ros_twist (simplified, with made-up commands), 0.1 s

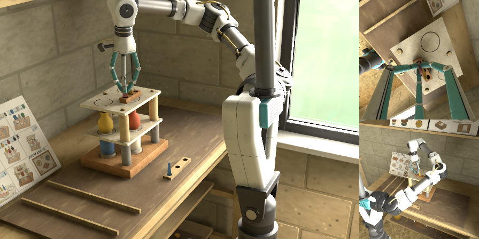R 550 -131 307, 9 -6 -99, 49 -87 10, 3, tips 0 -6 199, 8 5 199, -6 4 199. Base. Camera -350 1142 887, 43 -80 -41, -88 -47 -2

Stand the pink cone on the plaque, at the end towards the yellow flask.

twist: {linear: {x: 0.000, y: 0.002, z: -0.035}, angular: {x: 0.00, y: 0.00, z: 0.00}}
gripper: {position: 0.000}
thumb: {thumb_x: 0.000, thumb_y: 0.000, thumb_z: 0.000}
index: {index_x: 0.000, index_y: 0.000, index_z: 0.000}
middle: {middle_x: 0.000, middle_y: 0.000, middle_z: 0.000}
cmd_vel: {linear: {x: 0.000, y: 0.000}, angular: {z: 0.00}}
